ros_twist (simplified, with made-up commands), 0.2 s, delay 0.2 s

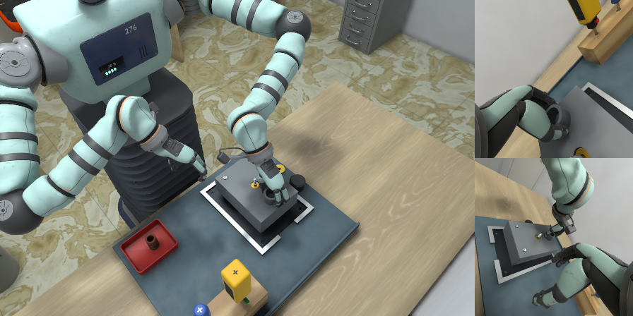R 392 -51 195, 0 0 -100, 88 48 0, 62, tips 13 2 105, 17 76 105, 4 77 105. L 545 79 117, -3 1 -100, -100 -1 3, 32, tips 13 -17 104, 18 -61 105, 3 -62 105. Base. Camera 864 -262 877, -49 37 -79, 66 75 -5

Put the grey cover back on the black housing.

right_twist: {linear: {x: 0.000, y: 0.000, z: 0.000}, angular: {x: 0.00, y: 0.00, z: 0.00}}
right_gripper: {position: 0.062}
right_thumb: {thumb_x: 0.000, thumb_y: 0.000, thumb_z: 0.000}
right_index: {index_x: 0.000, index_y: 0.000, index_z: 0.000}
right_middle: {middle_x: 0.000, middle_y: 0.000, middle_z: 0.000}
left_twist: {linear: {x: 0.000, y: -0.002, z: -0.011}, angular: {x: 0.00, y: 0.00, z: 0.00}}
left_gripper: {position: 0.017}
left_thumb: {thumb_x: 0.000, thumb_y: 0.000, thumb_z: 0.000}
left_index: {index_x: 0.000, index_y: 0.000, index_z: 0.000}
left_middle: {middle_x: 0.000, middle_y: 0.000, middle_z: 0.000}
cmd_vel: {linear: {x: 0.000, y: 0.000}, angular: {z: 0.00}}
